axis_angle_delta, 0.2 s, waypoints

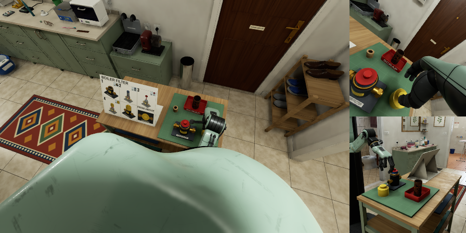R 492 152 1045, 0 1 -100, 92 39 0, 56, tips 19 19 149, 31 94 150, 9 94 150, -13 49 80. Camera 80 43 1800, 37 32 -87, 65 -76 0

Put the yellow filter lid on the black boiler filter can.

position: 1.8 -2.8 -3.1; rotation: -0.14 0.01 -0.99 5.0; gripper: 7.5; thumb: 0.0 -1.1 0.0; index: 0.0 1.1 0.0; middle: 0.0 1.1 0.0; ring: 0.0 0.0 -0.1
